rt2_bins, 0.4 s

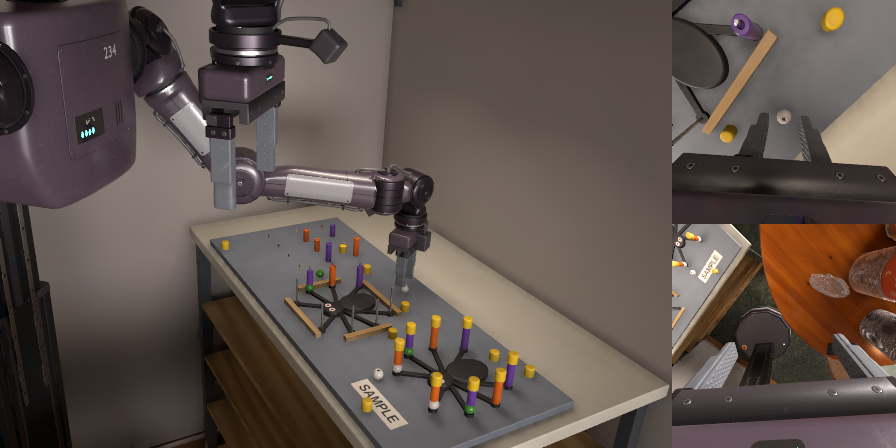R 453 -234 498, 0 0 -100, 0 -100 0, 110. L 558 436 52, 0 0 -100, 24 97 0, 34. Base. Camera 694 -865 745, -20 89 -40, 97 24 4

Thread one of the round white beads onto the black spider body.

0 128 128 128 128 128 128 0 129 128 113 128 128 128 176 128 128 128
